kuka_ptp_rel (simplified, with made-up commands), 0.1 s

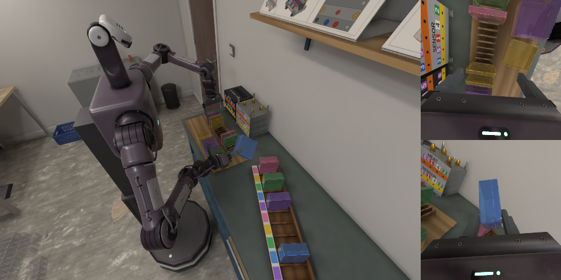R joints -1 50 -62 121 46 -12 -14, 464 -105 230, 94 31 -11, 31 -71 63, 41. L joints 101 62 -116 104 -69 2 51, 465 305 201, 5 -6 -100, -98 -19 -4, 110. Torso joints 896. Base. Camera 225 -732 943, 13 72 -68, 96 -27 -10

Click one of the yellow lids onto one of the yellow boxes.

R: PTP_REL {A1 -0.65, A2 -0.99, A3 2.13, A4 1.39, A5 1.42, A6 -5.68, A7 2.50}
R: GRIP(37.5)
L: PTP_REL {A1 -1.03, A2 -4.36, A3 -1.78, A4 -4.10, A5 -2.69, A6 -2.79, A7 -0.53}
